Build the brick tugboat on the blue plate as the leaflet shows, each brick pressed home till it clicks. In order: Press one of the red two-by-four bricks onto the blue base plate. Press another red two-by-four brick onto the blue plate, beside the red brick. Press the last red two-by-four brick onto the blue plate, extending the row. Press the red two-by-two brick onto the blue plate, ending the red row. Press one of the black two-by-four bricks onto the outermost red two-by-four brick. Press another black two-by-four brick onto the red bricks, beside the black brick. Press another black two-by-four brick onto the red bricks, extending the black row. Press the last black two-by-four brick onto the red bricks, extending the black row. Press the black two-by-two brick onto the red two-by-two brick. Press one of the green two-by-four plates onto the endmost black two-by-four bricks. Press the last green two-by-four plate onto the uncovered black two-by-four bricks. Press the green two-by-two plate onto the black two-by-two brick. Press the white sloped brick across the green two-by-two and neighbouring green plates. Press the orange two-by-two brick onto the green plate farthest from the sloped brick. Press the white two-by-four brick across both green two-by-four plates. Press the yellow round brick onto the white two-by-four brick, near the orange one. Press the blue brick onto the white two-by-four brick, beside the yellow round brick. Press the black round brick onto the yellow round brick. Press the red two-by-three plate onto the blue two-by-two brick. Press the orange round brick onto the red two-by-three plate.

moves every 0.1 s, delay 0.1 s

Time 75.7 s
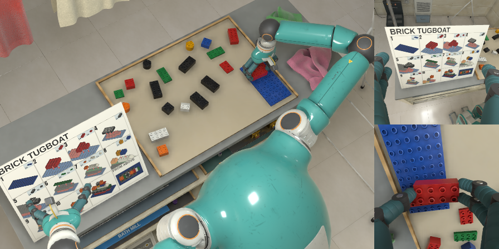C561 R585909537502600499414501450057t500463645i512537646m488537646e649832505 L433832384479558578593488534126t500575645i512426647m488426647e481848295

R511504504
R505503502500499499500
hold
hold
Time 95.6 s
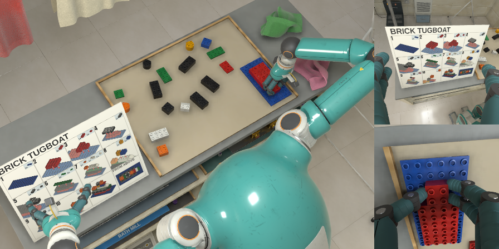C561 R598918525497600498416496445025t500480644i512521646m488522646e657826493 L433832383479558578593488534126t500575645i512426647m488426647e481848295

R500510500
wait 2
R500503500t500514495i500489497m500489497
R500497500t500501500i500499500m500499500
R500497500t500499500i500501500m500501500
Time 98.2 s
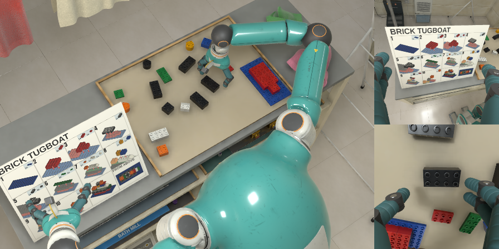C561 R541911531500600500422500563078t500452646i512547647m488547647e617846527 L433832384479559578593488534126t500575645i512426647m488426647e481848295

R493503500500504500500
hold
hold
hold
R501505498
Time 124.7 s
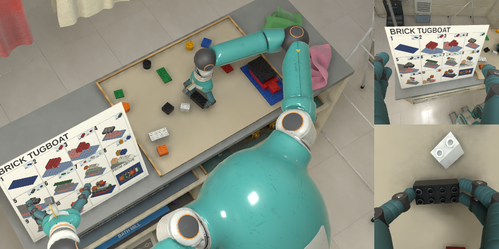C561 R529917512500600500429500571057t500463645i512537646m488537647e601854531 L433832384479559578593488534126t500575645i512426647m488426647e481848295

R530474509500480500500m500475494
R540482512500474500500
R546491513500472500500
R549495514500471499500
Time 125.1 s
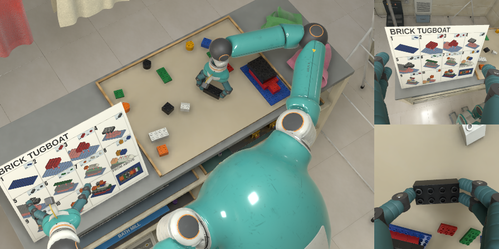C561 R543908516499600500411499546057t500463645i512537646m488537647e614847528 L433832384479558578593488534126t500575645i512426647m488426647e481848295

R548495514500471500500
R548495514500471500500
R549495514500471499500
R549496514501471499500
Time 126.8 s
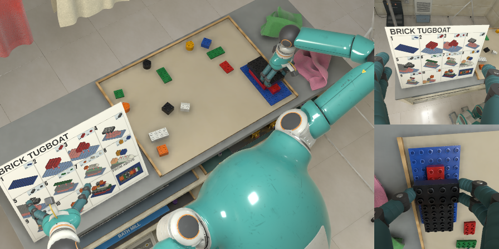C561 R596906528500600500416500445057t500463645i512537646m488537647e657826492 L433832384479558578593488534126t500575645i512426647m488426647e481848295

R499510502498500499500
R499513502
R499514502
R500510501
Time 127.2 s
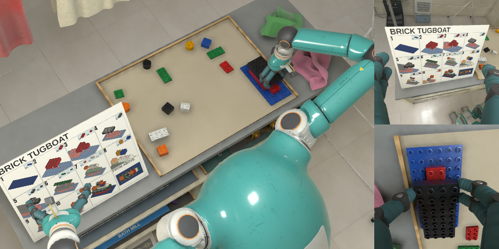C561 R596911529501600498416499445057t500463645i512537646m488537647e656827495 L433832384479559578593488534126t500575645i512426647m488426647e481848295

R500506500
hold
hold
hold
R500505500499500501500
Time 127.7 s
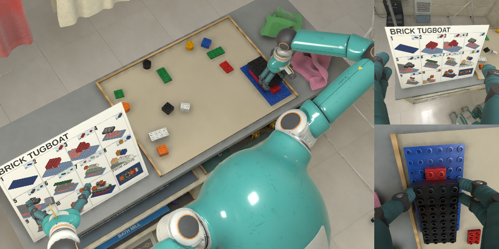C561 R596912529501600498416499445057t500463645i512537646m488537646e655827495 L433832384479558578593488534126t500575645i512426647m488426647e481848295

R500509500498500501500
R500512500498500501500
R500513501
R500512500499500501500
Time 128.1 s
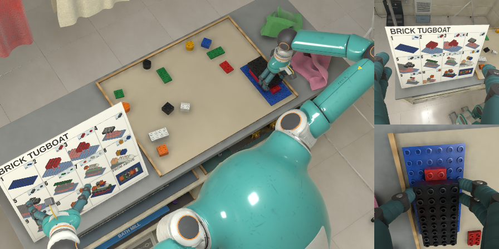C561 R596914529499600497416498445057t500463645i512537646m488537646e655827495 L433832383479558578593488534126t500575645i512426647m488426647e481848295

R500512500
hold
R500512500
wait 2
R500504500t500516497i500487498m500487498
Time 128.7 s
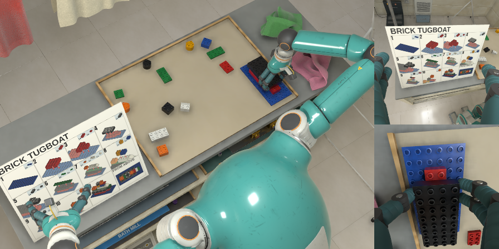C561 R596914529499600497416497445057t500463644i512537646m488537646e655827495 L433832383479558578593488534126t500575645i512426647m488426647e481848295

R500498500t500501500i500500501m500500501
R500497500t500499500i500501500m500501500
Rt500498500i500502500m500502500
Rt500497500i500503500m500503500
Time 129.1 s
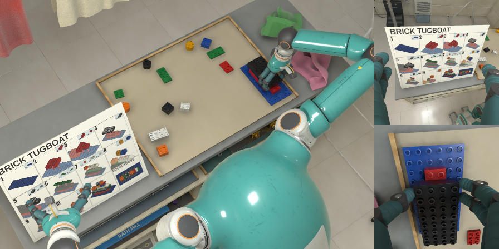C561 R596913529499600496416497445062t500461644i512539647m488539647e655827495 L433832384479559578593488534126t500575645i512426647m488426647e481848295

Rt500497500i500503500m500503500
hold
R500498500
R498489499t500499501
R493480497500499500500t500499501
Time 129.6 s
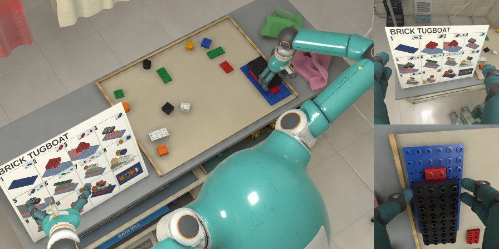C561 R596912529498600496416496445067t500458644i512542647m488542647e656827495 L433832384479558578593488534126t500575645i512426647m488426647e481848295

R478480493500498500500
R463485488500496500500t500505500i500496500m500496500
R454494485500496499500t500507500i500494500m500494500
R450501484500496499500t500508500
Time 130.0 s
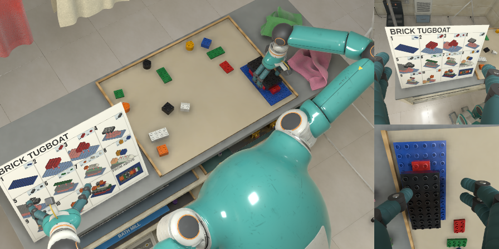C561 R587905527499600496418497443067t500458645i512541647m488541647e653828498 L433832384479558578593488534126t500575645i512426647m488426647e481848295

R449504484500496500500t500502500i500497500m500497500
R450504484501495501500t500505500i500495500m500495500
R450504484501495501500i500495500m500495500e456519532
R450504484500496500500t500509499i500493499m500493499e451517529
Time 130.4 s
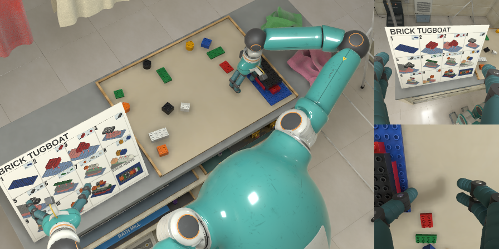C561 R565906521500600497422498437055t500464645i512536647m488536647e639837515 L433832384479559578593488534126t500575645i512426647m488426647e481848295

R450503484500496500500t500519495i500485497m500485497e447517525
R450504483500496500500t500499500i500499500m500499500e446518521
R450504484501496500500
R450504484501495500500
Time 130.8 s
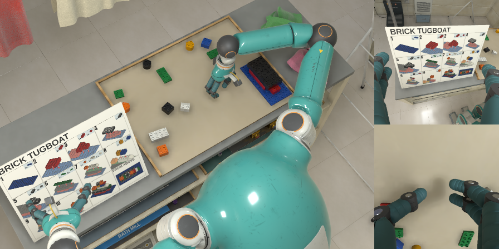C561 R543907515500600497426498433031t500477643i512525645m488525645e617845527 L433832384479559578593488534126t500575645i512426647m488426647e481848295

R450504484501495501500t500496501
R451504484501496501500i500502500
R454503484500496500500i500501500m500501500
R456503485500496500500
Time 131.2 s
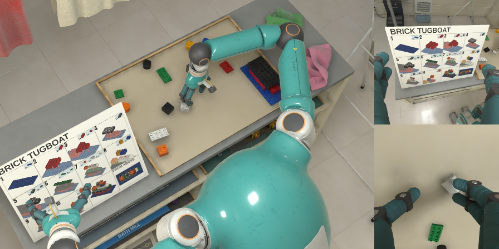C561 R519909508500600499431500427046t500467645i512531647m488531646e588852531 L433832384479559578593488534126t500575645i512426647m488426647e481848295

R463504488501497501500
R471504491501497501500
R480504494
R488504496
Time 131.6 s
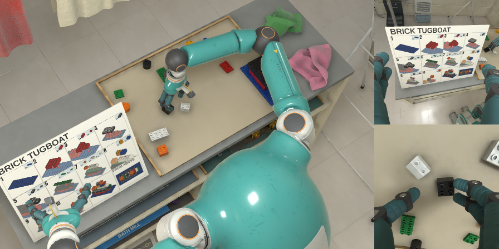C561 R505910505500600500435500424047t500467645i512531647m488531646e576854529 L433832384479559578593488534126t500575645i512426647m488426647e481848295

R494503498e495498498
hold
hold
R501501500
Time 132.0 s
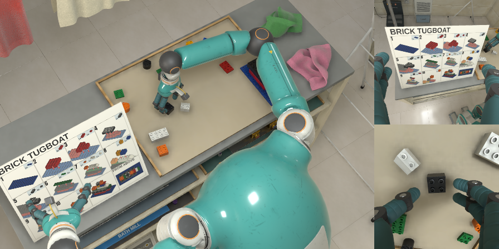C561 R502911504500600500435500424047t500467645i512531647m488531646e572854528 L433832384479558578593488534126t500575645i512426647m488426647e481848295

hold
hold
R500505500
R500511500500499500500
R500516500
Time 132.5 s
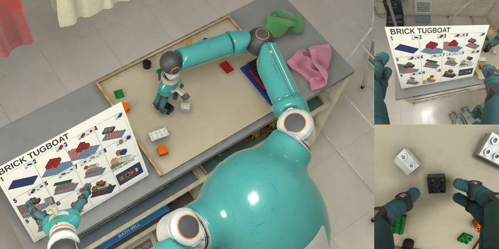C561 R502912504500600500435500424047t500467645i512531647m488531646e573854528 L433832384479558578593488534126t500575645i512426647m488426647e481848295

R500517500t500504500i500496500m500496500
R501515500t500512500i500488500m500488500
R500510500t500512500i500488500
R500505500t500511500i500489500m500489500
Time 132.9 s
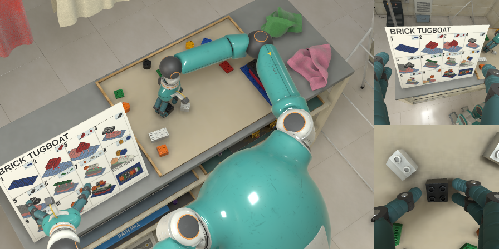C561 R502919504500600500436500423039t500472645i512527647m488527647e573858528 L433832384479558578593488534126t500575645i512426647m488426647e481848295

Rt500507498i500495499m500495499
Rt500517492i500488495m500488495
Rt500527486i500480491m500480491
R500499500
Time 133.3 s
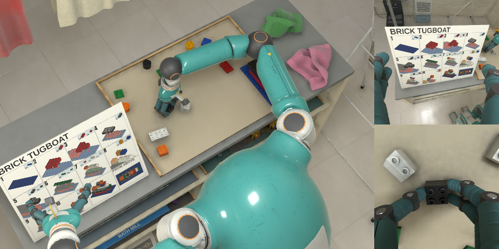C561 R502920504500600500436500423026t500479645i512521646m488521646e573858528 L433832384479558578593488534126t500575645i512426647m488426647e481848295

R501488500t500527488i500478492m500478492
R506477501
R520472505500502500500
R535475509500504500500
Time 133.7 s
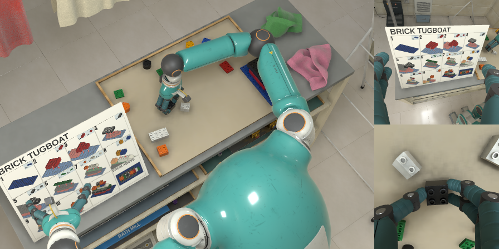C561 R504914504500600500436500424025t500479644i512521646m488521646e574856528 L433832384479558578593488534126t500575645i512426647m488426647e481848295

R546484511500504500500
R552493512500504499500e554486507
R553496513500505499500
R553496512500505500500
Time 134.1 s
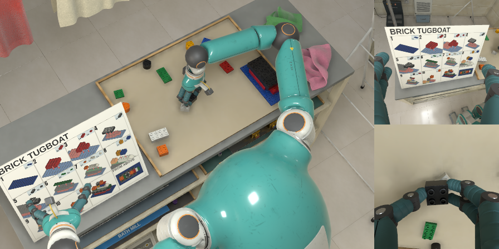C561 R524908508500600500431500428025t500479644i512521646m488521646e592850531 L433832384479558578593488534126t500575645i512426647m488426647e481848295

R553497512500504500500
R554497513500504499500
R554497513500505499500
R554497512500505499500
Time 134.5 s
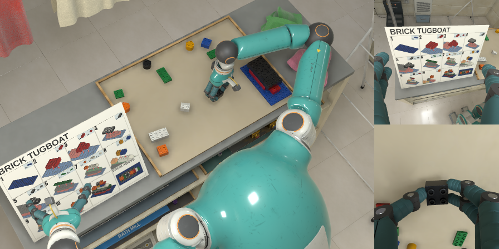C561 R548906512500600500426500433025t500479644i512521646m488521646e618845527 L433832384479558578593488534126t500575645i512426647m488426647e481848295

R553497513500504500500
R553497513500504500500
R554497513500505499500
R554496512500505499500
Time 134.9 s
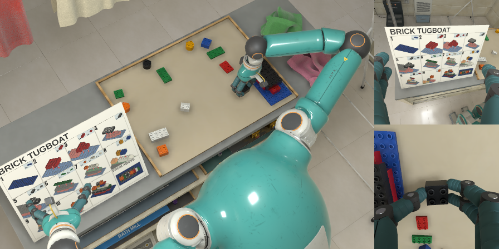C561 R574905517500600500421500439025t500479644i512521646m488521646e647832508 L433832384479558578593488534126t500575645i512426647m488426647e481848295

R551496512500504500500e536481454
R548498511500504500500
R540500510500504500500
R533502508500503499500
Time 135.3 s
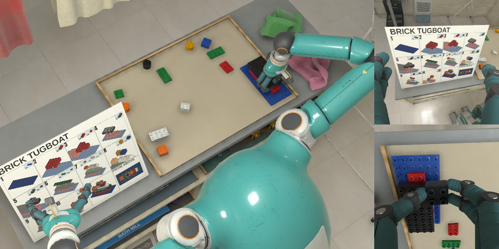C561 R594904521499600500417499444025t500479644i512521646m488521646e659825489 L433832384479558578593488534126t500575645i512426647m488426647e481848295

R521504505
R511507503
R505505502
hold
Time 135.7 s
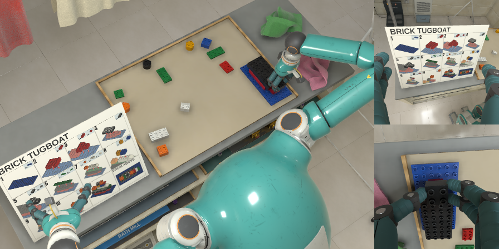C561 R600906522500600500417500445025t500479644i512521646m488521646e660824484 L433832384479558578593488534126t500575645i512426647m488426647e481848295

R500500500
hold
R499501500
R500505500500501500500
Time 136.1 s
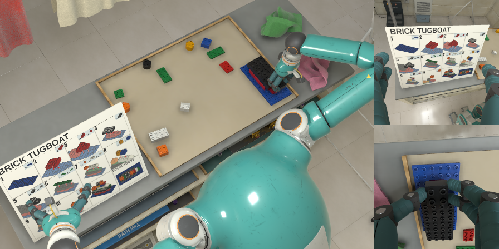C561 R600906522500600500417500445025t500479644i512521646m488521646e660824485 L433832384479558578593488534126t500575645i512426647m488426647e481848295

R500509500500501501500
R500510500
R500509500
R500509501
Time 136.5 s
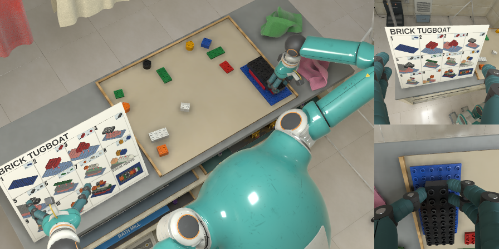C561 R600909522499600500416499445025t500479644i512521646m488521646e660824485 L433832384479558578593488534126t500575645i512426647m488426647e481848295

R499508501
R500507501
R500505500
hold
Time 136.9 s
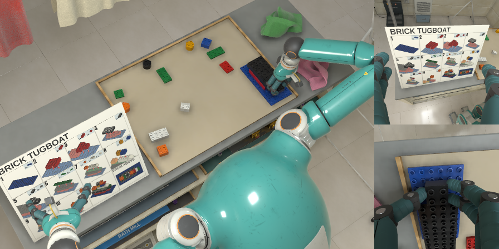C561 R600913522499600500416499445025t500479644i512521646m488522646e659824487 L433832384479558578593488534126t500575645i512426647m488426647e481848295

hold
hold
R500503501497500500500
R500505501495499501500
R500506501496499501500
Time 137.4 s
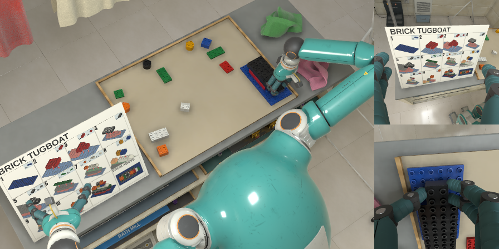C561 R600913522499600498416498445025t500479644i512521646m488521646e659824488 L433832384479558578593488534126t500575645i512426647m488426647e481848295

R500505501497500500500
R500505501
hold
hold
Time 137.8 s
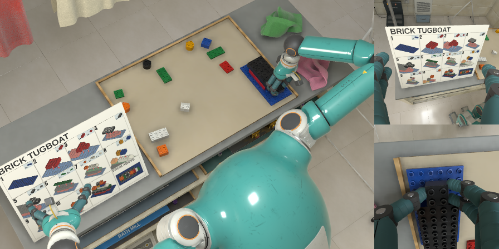C561 R600914522498600495417496445025t500479644i512522646m488522646e658825489 L433832384479558578593488534126t500575645i512426647m488426647e481848295

R500502500t500513495i500488496m500488496
R500499500t500499500i500499500m500499500
Rt500499500i500501500m500501500
R500499501t500498500i500503500m500503500
Rt500498500m500503500
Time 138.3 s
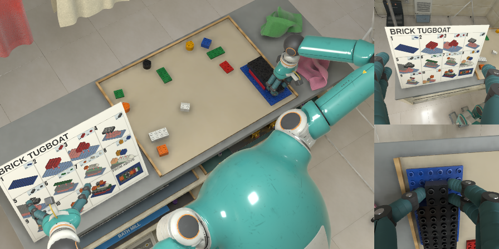C561 R600913522498600494417495445030t500477645i512524647m488524646e659825489 L433832384479558578593488534126t500575645i512426647m488426647e481848295

hold
R499498500i500501500
R500490500
R500483499
R500487499
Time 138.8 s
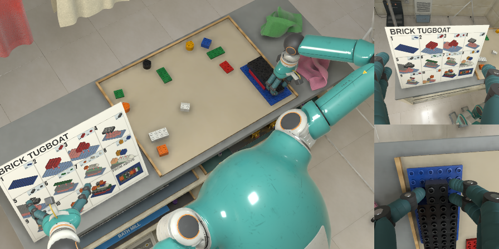C561 R600912523498600494417495445033t500475645i512525647m488525646e659824488 L433832384479558578593488534126t500575645i512426647m488426647e481848295

Rt500499500i500501500
Rt500498501m500501500
hold
R500500500t500498501i500501500
Rt500492502i500507502m500507502
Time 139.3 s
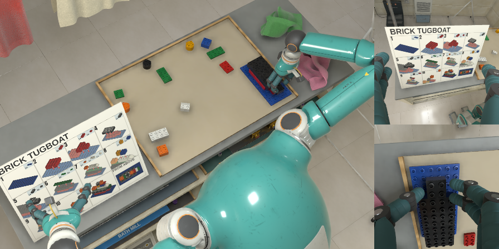C561 R600908522498600494416495445036t500473645i512526647m488526646e659824487 L433832384479558578593488534126t500575645i512426647m488426647e481848295

Rt500480504i500522504m500521504
Rt500463502i500537502m500537502
Rt500463499i500538498m500538498
Rt500471496i500526496
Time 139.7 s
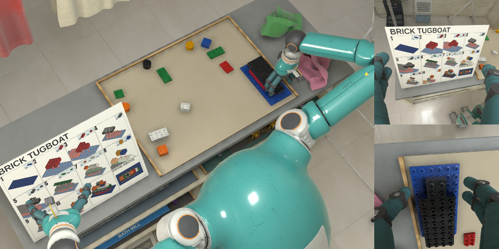C561 R600908522498600494416495445091t500446650i512554651m488554651e659824487 L433832384479558578593488534126t500575645i512426647m488426647e481848295

Rt500486497i500514497m500514497
Rt500494498i500506498
hold
R499499500t500504500i500496500m500496500
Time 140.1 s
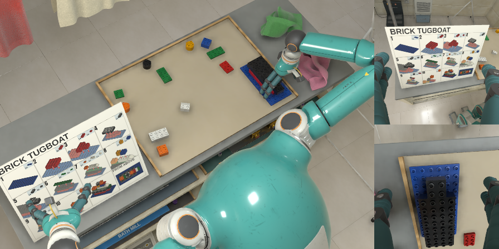C561 R600908522498600494416495445126t500425646i512574647m488574647e659824487 L433832384479558578593488534126t500575645i512426647m488426647e481848295

R495491501t500512500i500488500m500488500e501504502
R488484502i500488500
R473487503t500509499i500490499m500490499
R459495505t500507499i500490499m500490499
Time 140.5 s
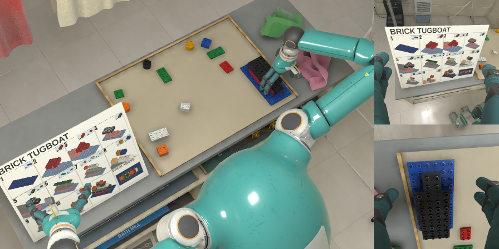C561 R597904523498600494416496445109t500436646i512562647m488562647e659825488 L433832384479558578593488534126t500575645i512426647m488426647e481848295

R451501506501501500500t500506500i500489500m500489500
R449503507t500506500i500488500m500488500
R449504506t500507500i500488497m500488497
R449505506501501500500t500508499i500488492m500488493
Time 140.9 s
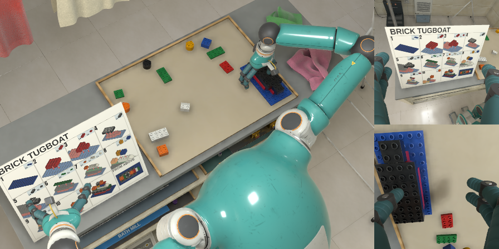C561 R573905527499600495416496446084t500445646i512546646m488546646e645834510 L433832384479559578593488534126t500575645i512426647m488426647e481848295

R448505506t500508499i500487486m500487486
R448505506t500508498i500488487m500488487
R449505506501501500500t500509494i500496493m500496493e452518525
R449504506t500510491i500497497m500496497e451513519
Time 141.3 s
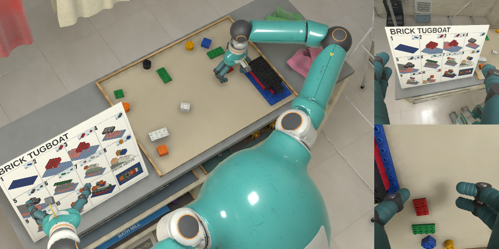C561 R554907530499600496415497447060t500454644i512531632m488532632e631842521 L433832384479559578593488534126t500575645i512426647m488426647e481848295

R449504506t500512487i500498499
R450506506501500500500t500511494i500499499m500499499
R449504507t500508499i500493497m500493497
R449505506501501500500t500497501i500499500m500499500
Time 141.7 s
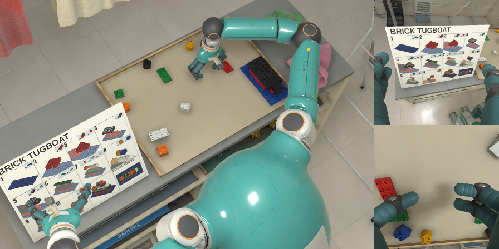C561 R532909534500600497415498447044t500469633i512530631m488530631e609848529 L433832384479559578593488534126t500575645i512426647m488426647e481848295

R448505506t500499496
R450505506501501500500t500500495m500502501
R453506506t500501498i500499499m500499499
R458508505t500506499i500494498m500494498
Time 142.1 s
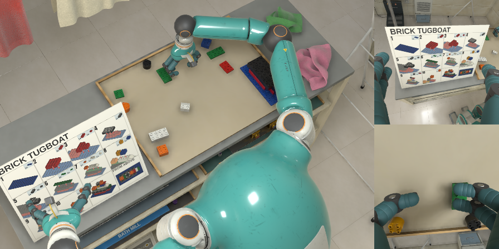C561 R510911538500600498414499449043t500469630i512529631m488528631e587853531 L433832384479559578593488534126t500575645i512426647m488426647e481848295

R467512504502500501500t500501500i500501500m500501500
R477515503
R488516502
R495513501
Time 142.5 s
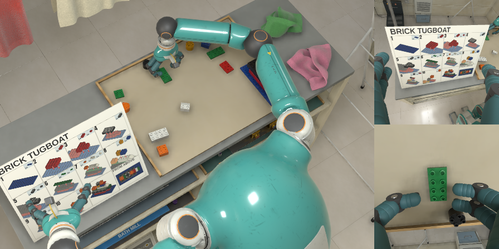C561 R497917540500600499414500448041t500470630i512529630m488528630e571857527 L433832384479559578593488534126t500575645i512426647m488426647e481848295

R499507500e499500500
hold
hold
hold
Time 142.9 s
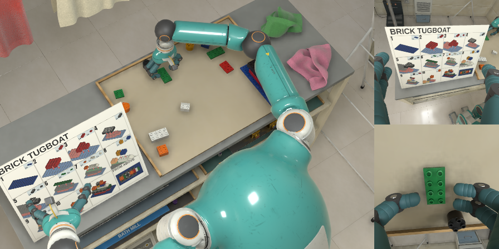C561 R497919540500600500414500448042t500470630i512529630m488529630e571857527 L433832384479558578593488534126t500575645i512426647m488426647e481848295

R502505501
R503510501500501500500
R502512500
R500512500t500505499i500496500m500496500
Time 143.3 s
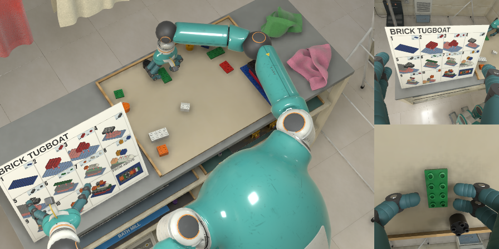C561 R498921540500600500414500449042t500470630i512529630m488529630e571858527 L433832384479558578593488534126t500575645i512426647m488426647e481848295

R500510499i500495500m500495500
R500507500t500505500m500495500
Ri500495500m500495500
R500501500t500502500i500495500m500495500
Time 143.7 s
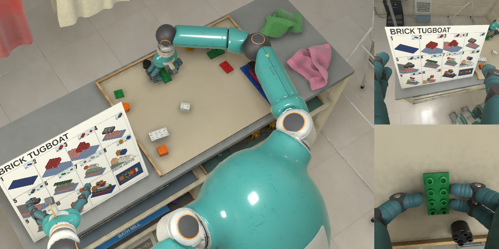C561 R498925540500600500414500449032t500475629i512525630m488524630e571861527 L433832384479558578593488534126t500575645i512426647m488426647e481848295

Rt500502500i500495500m500495500
Rt500503500i500495500m500495500
Rt500503500i500498500m500500501
Rt500500499i500499500m500499500
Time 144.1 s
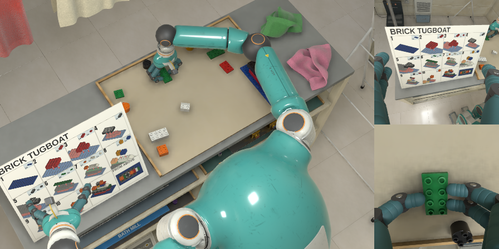C561 R498925540500600500414500449026t500477630i512520631m488520631e571861527 L433832384479558578593488534126t500575645i512426647m488426647e481848295

R500500500t500502498i500498499m500498499
R500495500
R501487500t500503499i500497499m500496499
R505476501t500504499i500496499m500496499
R513471501500499500500
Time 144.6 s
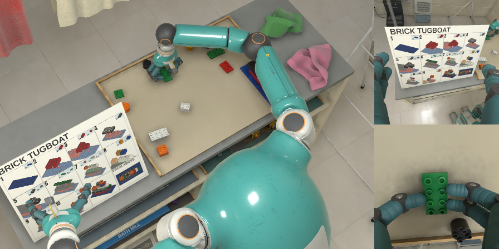C561 R498922540500600500414500449026t500477629i512520630m488519631e572859528 L433832384479559578593488534126t500575645i512426647m488426647e481848295

R527474503t500506498i500495498m500495498
R541481505m500494498e540484509
R548490506499499500500t500507497i500494498
R551496506499498500500
